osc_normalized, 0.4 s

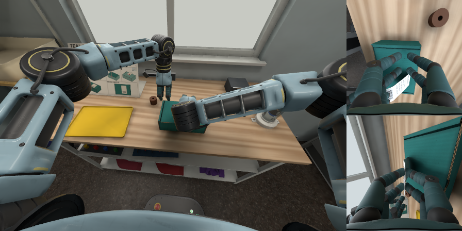R 503 -21 151, 80 -7 -60, -60 5 -80, 0, tips 18 -4 130, 19 6 130, -19 5 130, -19 -5 130. L 557 90 140, -9 0 -100, 100 0 -9, 9, tips 18 13 131, 19 -12 131, -19 -12 131, -19 13 131. Base. Head 6 50. Camera 130 8 521, 63 6 -77, 10 -100 0

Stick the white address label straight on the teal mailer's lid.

[-0.002, 0.003, -0.004, 0.000, 0.000, 0.000, 1.00, 0.000, 0.000, 0.000, 0.000, 0.000, 0.000, 0.000, 0.000, 0.000, 0.000, 0.000, 0.000, 0.000, 0.000, 0.000, 0.000, 0.000, 0.000, 0.83, 0.000, 0.000, 0.000, 0.000, 0.000, 0.000, 0.000, 0.000, 0.000, 0.000, 0.000, 0.000, 0.000, 0.000, 0.000, 0.000, 0.000]
